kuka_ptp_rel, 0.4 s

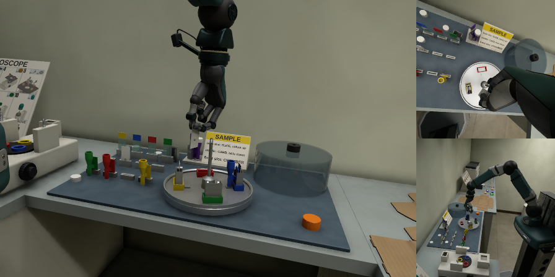R joints 42 36 95 50 8, 439 -314 168, -39 46 -80, 51 -61 -60, 0, tips 16 45 116, 20 42 64, 5 43 115. Torso joints 728. Base. Camera -186 -270 313, 96 -12 -26, -10 -99 7

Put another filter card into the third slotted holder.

PTP_REL {A1 7.00, A2 -1.69, A3 5.44, A4 -3.79, A5 19.08}
